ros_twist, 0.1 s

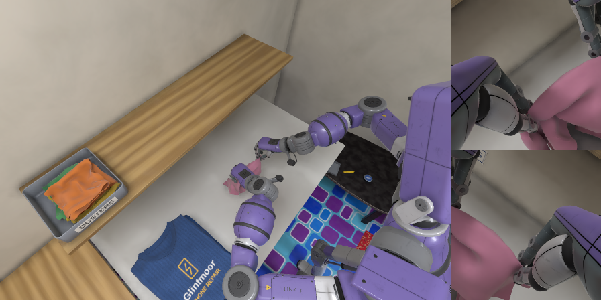R 549 -86 940, 20 12 -97, 96 19 22, 0, tips 15 37 125, 22 51 126, 5 51 126, -13 47 121. L 548 47 938, 19 -11 -97, -96 20 -21, 0, tips 15 -40 126, 22 -52 126, 5 -51 126, -13 -47 122. Base. Camera 304 435 1826, 36 -42 -83, -76 -65 0

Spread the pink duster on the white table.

right_twist: {linear: {x: -0.075, y: -0.004, z: -0.065}, angular: {x: 0.00, y: 0.00, z: 0.00}}
right_gripper: {position: 0.000}
right_thumb: {thumb_x: 0.000, thumb_y: 0.000, thumb_z: 0.000}
right_index: {index_x: 0.000, index_y: 0.000, index_z: 0.000}
right_middle: {middle_x: 0.000, middle_y: 0.000, middle_z: 0.000}
right_ring: {ring_x: 0.000, ring_y: 0.000, ring_z: 0.000}
left_twist: {linear: {x: -0.087, y: 0.005, z: -0.062}, angular: {x: 0.04, y: 0.13, z: -0.03}}
left_gripper: {position: 0.000}
left_thumb: {thumb_x: 0.000, thumb_y: 0.000, thumb_z: 0.000}
left_index: {index_x: 0.000, index_y: 0.000, index_z: 0.000}
left_middle: {middle_x: 0.000, middle_y: 0.000, middle_z: 0.000}
left_ring: {ring_x: 0.000, ring_y: 0.000, ring_z: 0.000}
cmd_vel: {linear: {x: 0.000, y: 0.000}, angular: {z: 0.00}}
